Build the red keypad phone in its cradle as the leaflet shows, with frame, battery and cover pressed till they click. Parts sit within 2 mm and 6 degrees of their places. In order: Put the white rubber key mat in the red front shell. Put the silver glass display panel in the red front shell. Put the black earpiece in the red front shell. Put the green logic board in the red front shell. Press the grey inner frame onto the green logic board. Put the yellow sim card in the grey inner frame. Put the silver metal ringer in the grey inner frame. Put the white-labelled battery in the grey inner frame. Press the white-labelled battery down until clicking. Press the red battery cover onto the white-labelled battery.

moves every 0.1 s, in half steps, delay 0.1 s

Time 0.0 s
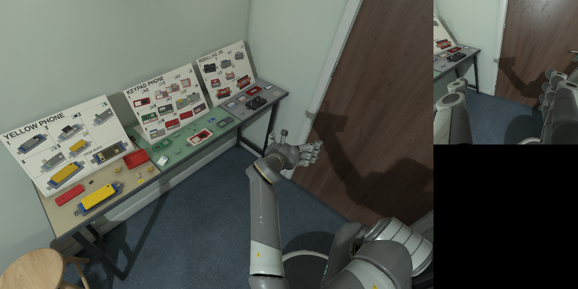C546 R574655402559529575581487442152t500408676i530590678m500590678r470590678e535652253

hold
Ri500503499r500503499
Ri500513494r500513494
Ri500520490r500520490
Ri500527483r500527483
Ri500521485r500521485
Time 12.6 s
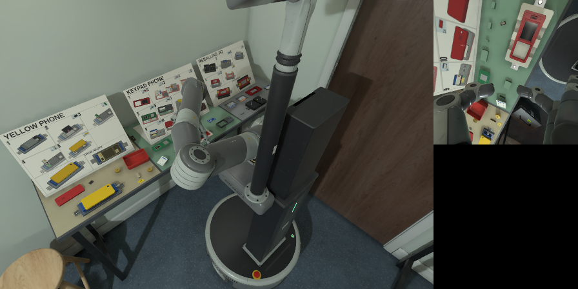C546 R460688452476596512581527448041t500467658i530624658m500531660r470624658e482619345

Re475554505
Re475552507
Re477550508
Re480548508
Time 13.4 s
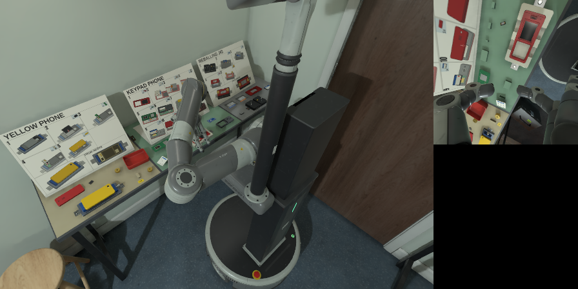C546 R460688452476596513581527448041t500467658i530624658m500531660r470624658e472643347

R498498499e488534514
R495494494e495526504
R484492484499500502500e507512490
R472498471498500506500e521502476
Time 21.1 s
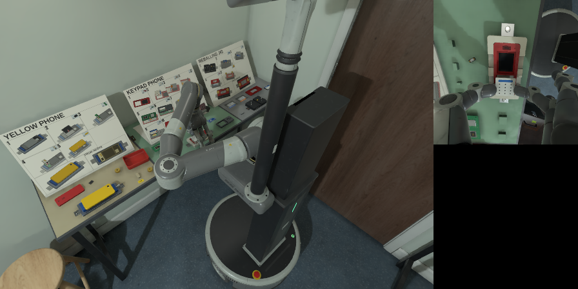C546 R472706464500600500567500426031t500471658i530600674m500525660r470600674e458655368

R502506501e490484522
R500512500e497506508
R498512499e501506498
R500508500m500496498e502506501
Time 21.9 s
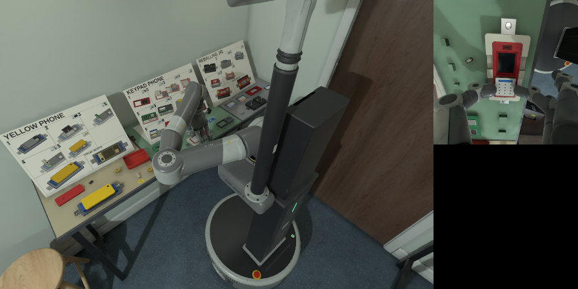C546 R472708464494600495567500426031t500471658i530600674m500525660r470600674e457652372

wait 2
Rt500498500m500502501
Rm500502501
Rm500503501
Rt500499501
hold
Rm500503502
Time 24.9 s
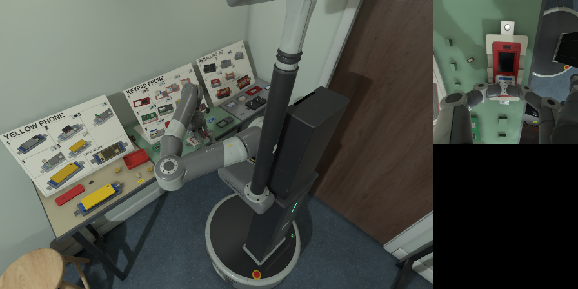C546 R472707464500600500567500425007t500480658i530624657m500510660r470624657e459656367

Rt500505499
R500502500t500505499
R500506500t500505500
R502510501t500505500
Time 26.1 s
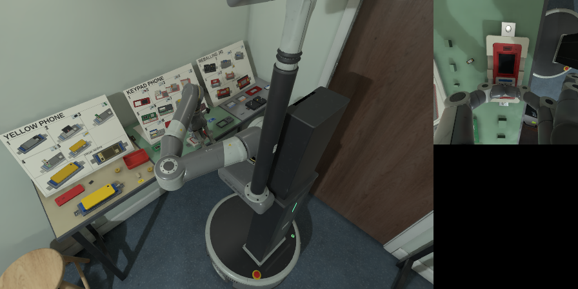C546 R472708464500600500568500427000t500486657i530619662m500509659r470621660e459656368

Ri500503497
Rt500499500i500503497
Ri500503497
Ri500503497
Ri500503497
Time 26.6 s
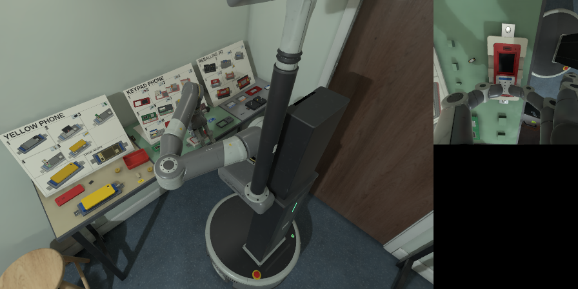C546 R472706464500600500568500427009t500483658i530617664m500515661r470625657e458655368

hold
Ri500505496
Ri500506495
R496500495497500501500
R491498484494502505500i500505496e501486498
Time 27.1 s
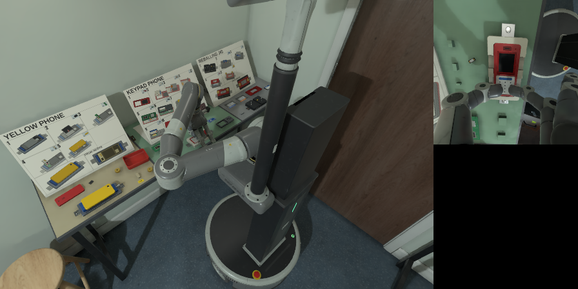C546 R472706464500600500568500426009t500483658i530618663m500515661r470625657e458655368

R487498476490502510500i500505496
R486502468488500514500i500505496
R486504471489500512500i500503497
R489506480
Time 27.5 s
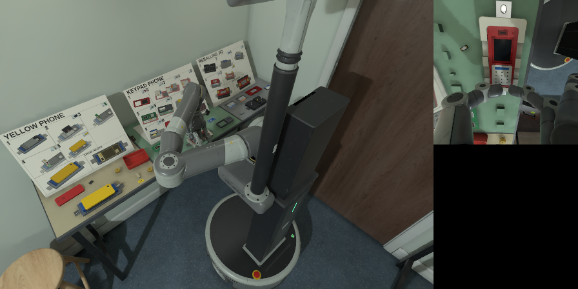C546 R469706458492599493567500426009t500483658i530623659m500515661r470625657e459649367

R494508491498500503500
R498508496
R502506501
R503502502
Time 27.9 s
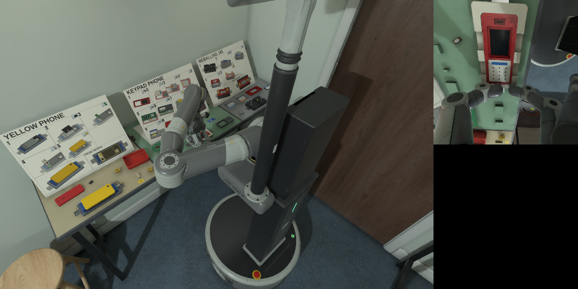C546 R468708456489599491567500426009t500483658i530624657m500515660r470625657e460647365

R504502505m500501500
R504502505
R505502503
R505500503
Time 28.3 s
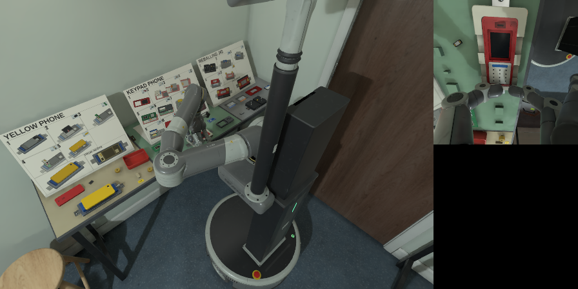C546 R468708457489599491567500426009t500483658i530624657m500515660r470625657e459648366

R505500503
Rm500501501
R500498500501500498500
R499494502502500497500m500502501
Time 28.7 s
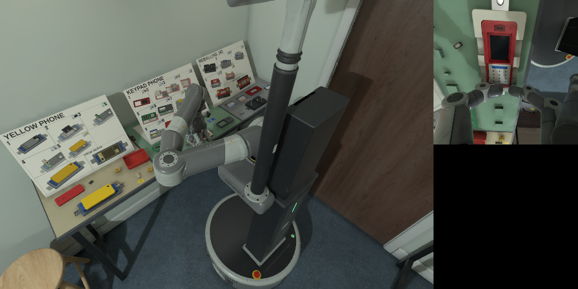C546 R469708457490599491567500426009t500483658i530624657m500515660r470625657e459648367

R501490506505500493500t500491500m500509500
R502488511510500490500t500486500m500513500
R502490511511500488500
R500494510510500490500
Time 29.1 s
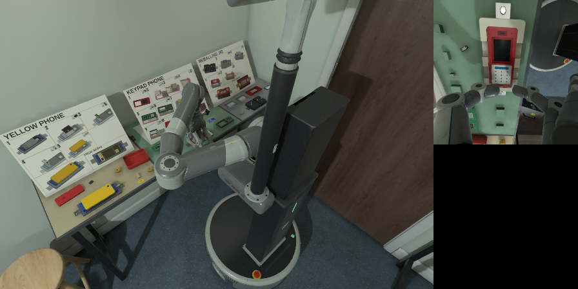C546 R469706459496600496567500426028t500474658i530624657m500525660r470625657e460650365

R500498507507500493500e505528493
R501498503
hold
hold
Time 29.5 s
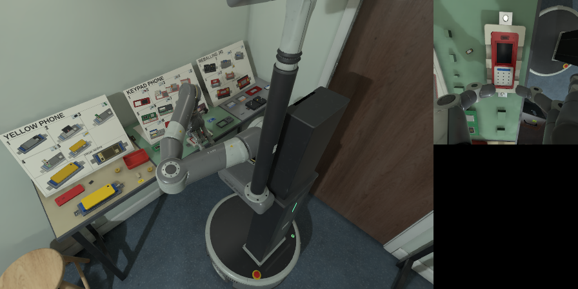C546 R469705460500600500567500426037t500469658i530624657m500529660r470625657e461655364

hold
hold
R500488500
R502474501
R507460505
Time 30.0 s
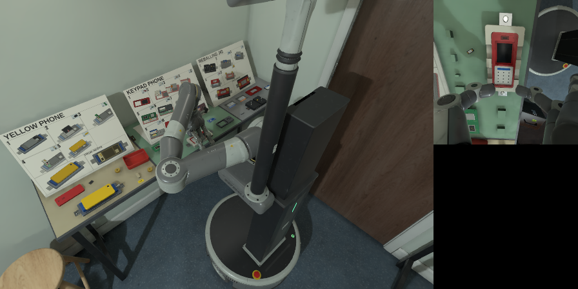C546 R469703460500600500567500426037t500468658i530624657m500529660r470625657e461654364

R515448513501500503500
R534444531504500505500
R554448545505498506500e473486557
R566460556507500505500e469498580
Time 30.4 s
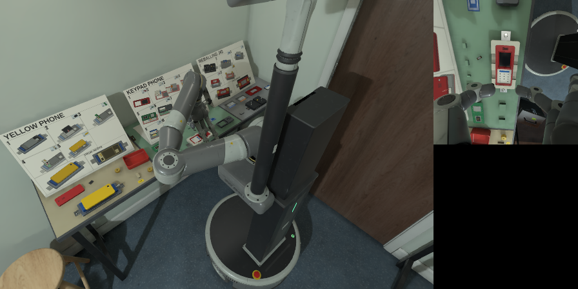C546 R475692465497600502567504426037t500468658i530624657m500529660r470625657e458648368

R573472563508500503500e469498590
R575480564508500503500e472502600
R577484565508500503500
R577488568510500500500
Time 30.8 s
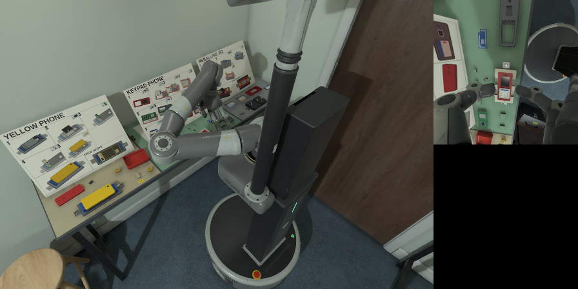C546 R491686479493600507567510427037t500468658i530624657m500529660r470625657e451647388

R580490567512502501500e490508610
R578492566514502500500e496516607
R578494566517500500500e504514603
R577494565520500499500e509516596
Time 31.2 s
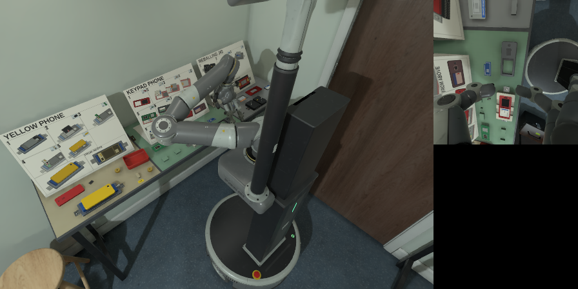C546 R508683494492598516567517428037t500468658i530624657m500529660r470625657e449647413

R577496565523502499500e513518590
R578498566524502497500e516524586
R577500565525502495500
R575502564528504495500
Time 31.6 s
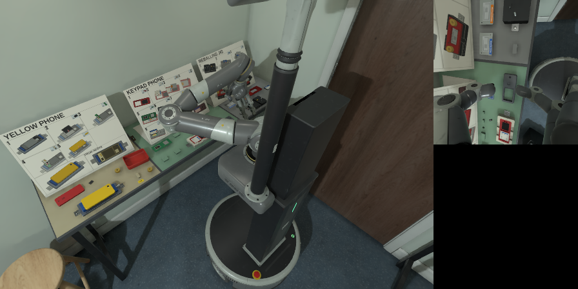C546 R526682509493595532567528431037t500468658i530624657m500529660r470625657e452650435

R575502564529504493500e527534567
R577502565526502491500e528540568
R578504566522504489500e535540568
R577504565515504489500
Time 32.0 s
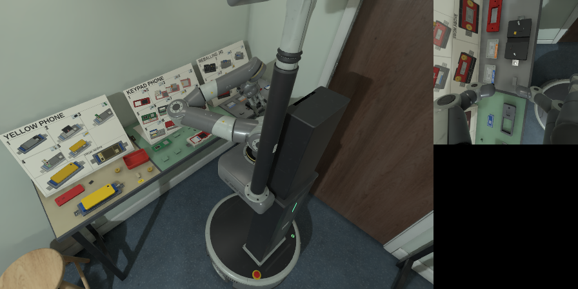C546 R543682524498587549568537437037t500468658i530624657m500529660r470625657e458656451

R575504567505504489500
R576506570501504488500
R575506571498504489500e558520571
R576508570494504491500e560518571
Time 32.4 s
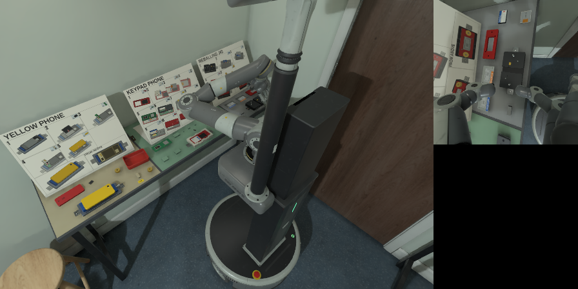C546 R560683539506585552569534436037t500468658i530624657m500529660r470625657e468659468

R576510570491504492500e565510567
R576512570490502493500e568506564
R573514570487502494500e574502561
R575516571483502496500e578498559
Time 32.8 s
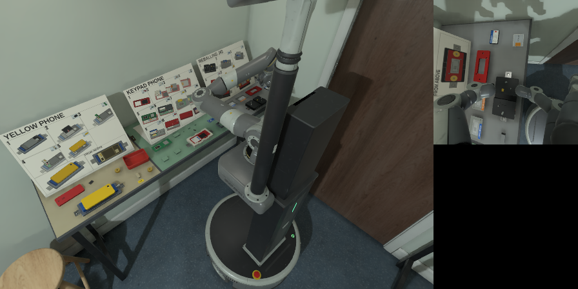C546 R577686554512589544570524433037t500468658i530624657m500529660r470625657e483660484

R573520570482502497500e585490556
R573526567478502500500e596490554
R567532566476502500500
R558544557474502502500
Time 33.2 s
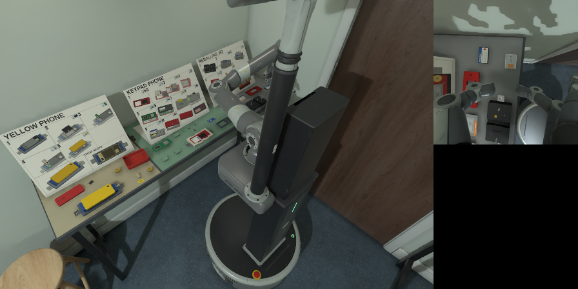C546 R594690569513595528569511429037t500468658i530624657m500529660r470625657e504658497

R544552545474502502500
R526552530483502500500
R510552517493500500500
R500542507
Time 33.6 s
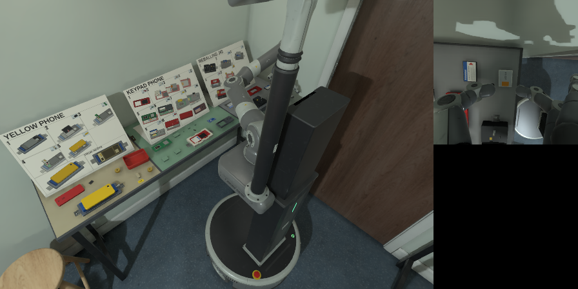C546 R603701577512599511568500427037t500468658i530624657m500529660r470625657e522656504

R499528502
R498514499
hold
hold
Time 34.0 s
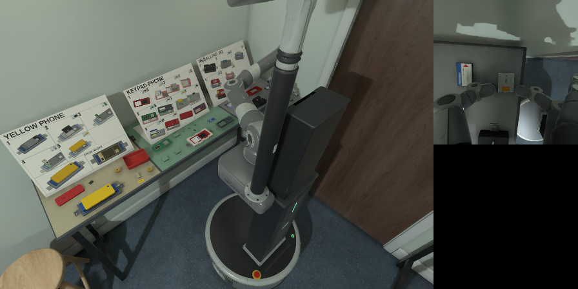C546 R603707577513599512568500427037t500468658i530624657m500529660r470625657e523660504

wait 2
R503510499
R504518498500498500500
R501518498
R500514500
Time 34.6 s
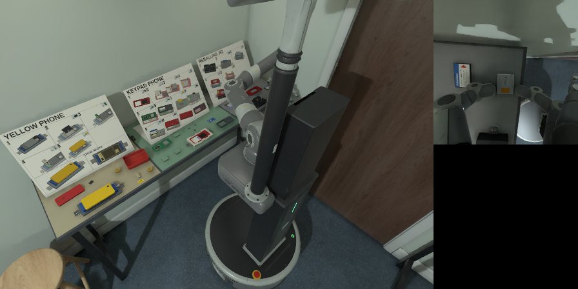C546 R603709577513599512569500427037t500468658i530624657m500529660r470625657e523661504

R500512500
R500510500
hold
hold
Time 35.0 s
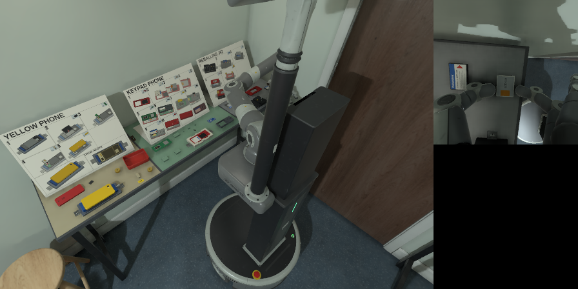C546 R603711577512599512569500428037t500468658i530624657m500529660r470625657e523663504

R500502500t500507500m500495500
Re501510498
Rm500495500
Rt500500501m500499500
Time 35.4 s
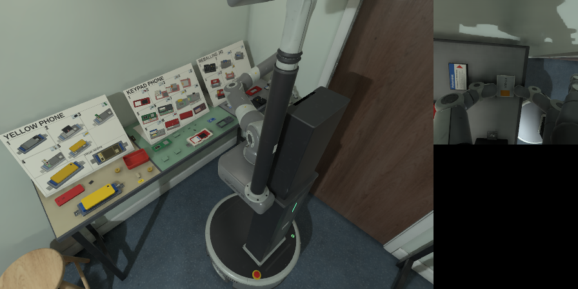C546 R603712577513598512569500428028t500474658i530624657m500525660r470625657e523663504

Rt500499499i500498502m500497499r500498502
Rt500500498i500493506m500495498r500493506
Rt500501499i500493506
Rt500503499i500492506r500492506
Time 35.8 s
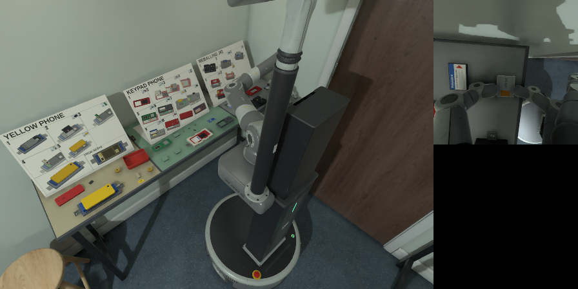C546 R603712577513599512569500428028t500473657i530621661m500524659r470621660e523664504

Rt500502500i500492506m500497500r500492506
Ri500493505m500498500r500493505
Ri500494504r500494504
R500494500i500497502
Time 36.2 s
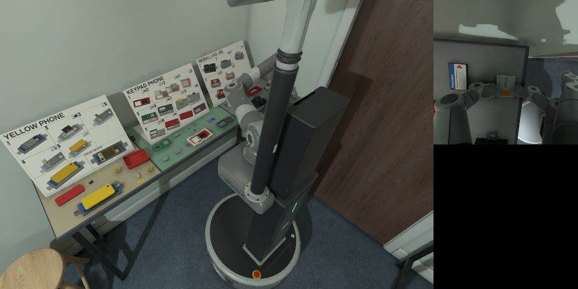C546 R603711577513598512569500428028t500473658i530612667m500524660r470612667e523664504

R500482500
R499464497503500499500
R496448495504500498500
R484438484511500498500
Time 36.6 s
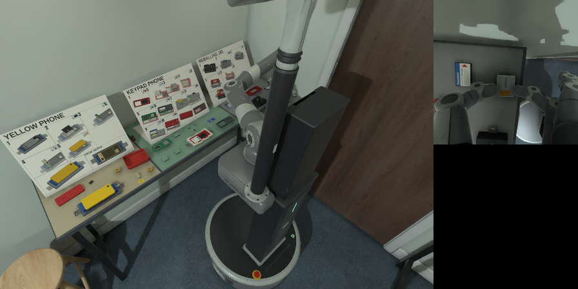C546 R603706577513598513569501428027t500473658i530610669m500524660r470610668e523661504

R466430472521500498500i500501499m500497499r500501499
R449434455527498497500e412506469
R435446443529498496500
R430462437527498499500
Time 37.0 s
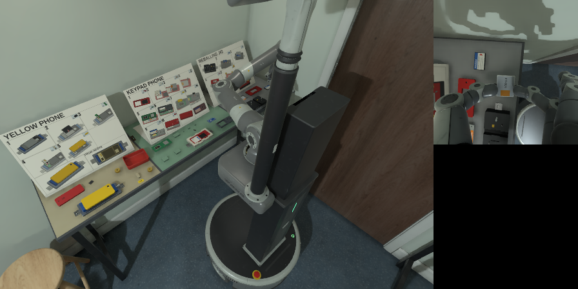C546 R595691569515594530570512429027t500473658i530610668m500524660r470610668e509659500

R426470434522498503500t500502499i500499501m500496498r500499501
R426476434518498505500i500498502r500498502e415504444
R425482433515498506500t500503499i500496503m500495498r500496503e420506440
R423486432513498506500i500496503r500494503e427500437
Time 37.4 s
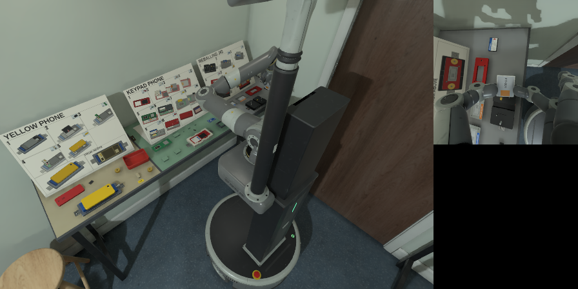C546 R578685555513587547570526434027t500473658i530610669m500524660r470609669e488661487

R423488432509498508500e431492435
R422492434503498509500i500498501r500495502e435490433
R420494433502496511500i500499500r500497502e439488431
R420494433502496511500
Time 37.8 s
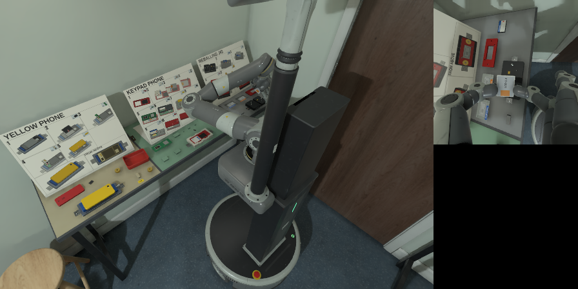C546 R561682540507584554570534437027t500473658i530605671m500524660r470603672e472661472

R422494434499498512500i500497501r500498501
R422496434492496512500i500496502r500498501
R421498435482496512500i500496502e462474432
R422498437474498509500
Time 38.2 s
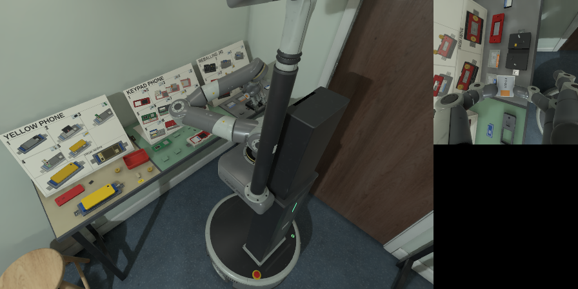C546 R543681525499585552568539438027t500473658i530602673m500524660r470600673e460657454

R421498438471498507500
R420498437469498506500
R421502435471498504500e476478422
R420504437473498501500
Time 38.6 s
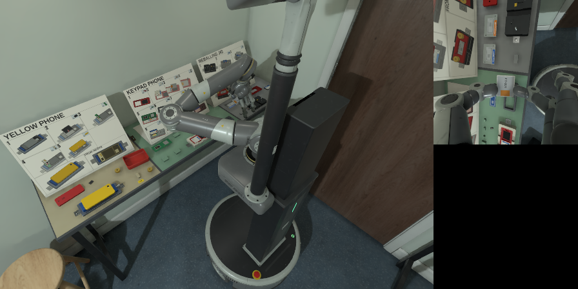C546 R525681510494594534567529431027t500473658i530601673m500524660r470600674e453652438

R420506437477498498500
R421508435480498498500e488496404
R421508435482500495500
R421512438486500493500
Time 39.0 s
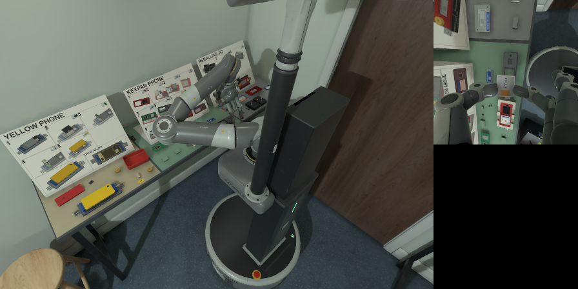C546 R508683495496598519567517428027t500473658i530601673m500524660r470600674e449650417

R421516435488500492500
R422524437491500492500e516518389
R424532438495500489500e525528393
R431544445496502488500e529536406
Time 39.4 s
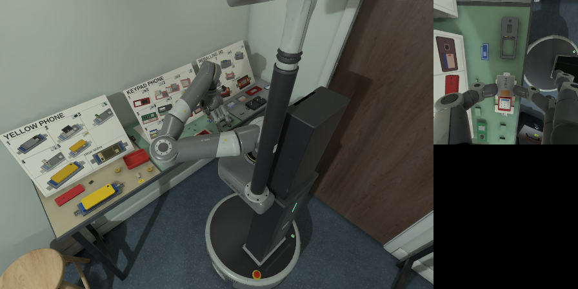C546 R491687480503599513568507427027t500473658i530601673m500524660r470600674e451654391

R446554455496502488500
R463560472500500490500
R481556485499500494500
R493546495
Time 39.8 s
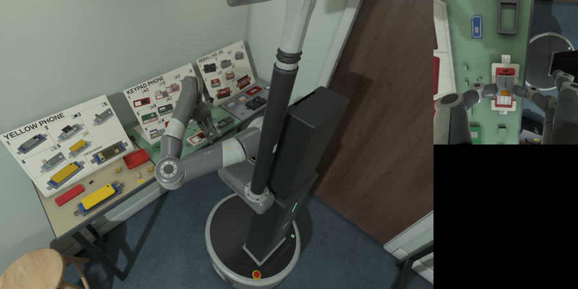C546 R480699472513598512567500426027t500473658i530601673m500524660r470600674e457663372

R498532499500498500500
R500518500r500501500e504520501
R500506500i500501499m500496498r500502499e502512501
R502502501t500502499i500504498m500497499r500505497
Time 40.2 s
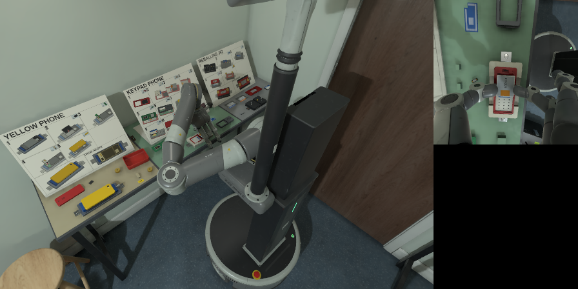C546 R480705471513598512567500426027t500473658i530601673m500524660r470601673e459668370

Ri500507496r500506496
Ri500507496r500506496
Rr500505497
hold
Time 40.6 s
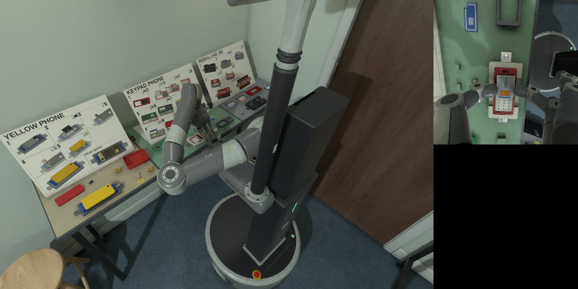C546 R480706471513598512568500426027t500473658i530607670m500524660r470607669e459668370

hold
R499500502i500502499
R499502502
R499506502
R500510500
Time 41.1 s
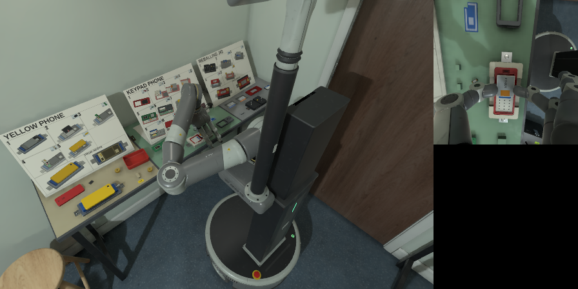C546 R480706472513598512568500426027t500473658i530610668m500524660r470609668e459668370

R500512500
R500510500r500501500
Rt500501500m500499500
Rt500499500m500501500r500499500
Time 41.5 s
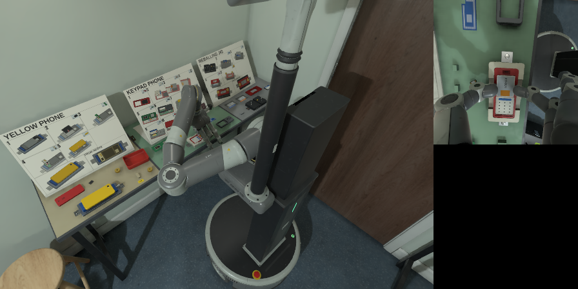C546 R480708472513598512568500426027t500473658i530610668m500524660r470610668e459669370

Rt500497500m500502500
hold
Rt500498500m500502500
hold
Rm500502500
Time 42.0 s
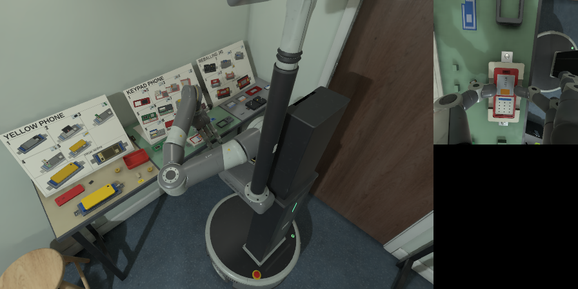C546 R480708472513598512568500426031t500471657i530610668m500526660r470609668e459669370

Rt500499501
Rm500502501
hold
Rt500499501
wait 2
R500492500500502500500t500506500i500514489m500495500r500516489
R500482500500506500500t500505500
R499476502501510506500t500503499i500509493m500496499r500510493
